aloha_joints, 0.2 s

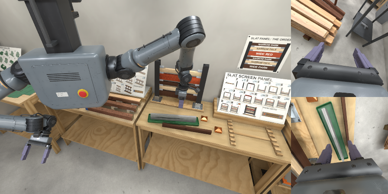R joints 31 130 -79 125 -39 8 20, 129 -585 202, 0 1 -100, -96 30 0, 52. L joints -57 55 -57 141 56 -112 18, -190 273 131, -78 23 -59, 11 97 22, 94. Torso joints 409. Base. Camera -659 -335 840, 81 -1 -58, -4 -100 -4
[-0.997, 0.961, -0.992, 2.469, 0.975, -1.951, 0.312, 1.00, 0.537, 2.267, -1.377, 2.190, -0.689, 0.136, 0.354, 0.55, 0.409, 0.000, 0.000, 0.000]

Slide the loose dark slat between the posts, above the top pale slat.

[-0.997, 0.961, -0.991, 2.470, 0.975, -1.952, 0.312, 1.00, 0.544, 2.267, -1.515, 2.176, -0.593, 0.092, 0.271, 0.55, 0.409, 0.000, 0.000, 0.000]
